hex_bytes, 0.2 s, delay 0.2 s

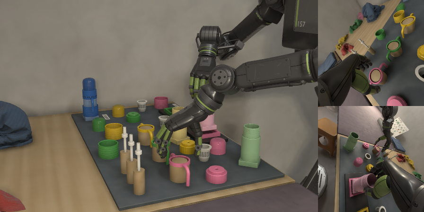R 158 325 1193, -1 100 1, -28 1 -96, 39, tips 15 20 124, 21 74 125, 4 73 125, -12 68 122, -28 70 109. L 53 383 892, 0 100 1, 99 1 -15, 68, tips 15 -6 125, 21 -88 125, 4 -88 125, -12 -89 122, -28 -91 108. Base. Camera 470, 0 28 96, 100 1 0

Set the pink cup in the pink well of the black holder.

7FC8027FD7F38007ECBF08008008008008008008008008008008008008008008008008008008008008004B0800800800800800800800800800800800800800800800800800800
